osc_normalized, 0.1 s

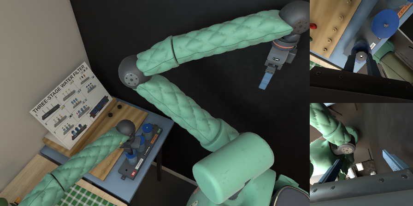R 103 -364 1523, 0 0 -100, 0 -100 0, 110. L 539 -79 1013, 0 0 -100, -90 -45 0, 28. Base. Camera 133 316 2059, 34 -54 -77, -86 -51 -2

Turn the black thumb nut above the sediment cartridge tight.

[0.000, 0.000, 0.000, 0.000, 0.000, 0.000, -1.00, 0.000, 0.000, 0.000, 0.000, 0.000, 0.000, 0.22, 0.000, 0.000, 0.000]
